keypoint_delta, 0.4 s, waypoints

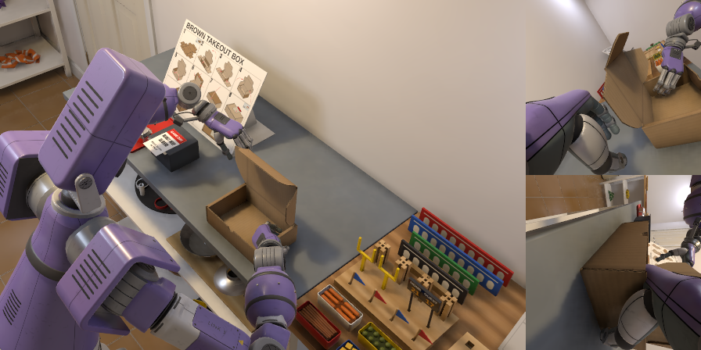R 65 1252 1025, 56 65 51, -67 -1 75, 29, tips 15 25 125, 21 68 125, 4 69 125, -13 69 121. L -62 1156 1276, 28 94 -18, -85 33 41, 29, tips 15 -25 125, 21 -69 125, 4 -69 125, -12 -70 122. Base. Camera 1272, 1 69 72, 100 -1 0

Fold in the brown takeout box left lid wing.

R501512500505499496500499503t500500500i501503500m500500500r500500500 L504500495504498500496502504t500500500i499500500m500501500r500500500 B500500500
